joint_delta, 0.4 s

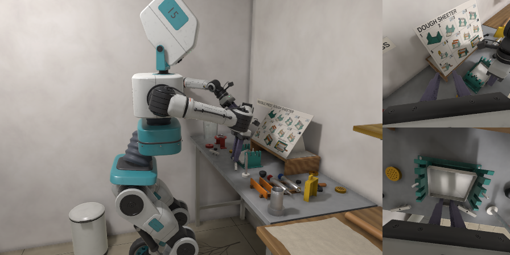R joints 74 2 -85 72 -96 93 64, 424 43 31, -19 1 -98, 9 -100 -2, 20. L joints 96 74 -98 120 -104 44 21, 533 233 193, 60 -37 -71, -52 -85 0, 40. Torso joints 256. Base. Camera 0 -1262 536, 15 96 -24, 99 -15 -1

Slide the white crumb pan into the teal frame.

R497402517237584585349494 L500500500500501500499500 B500500500
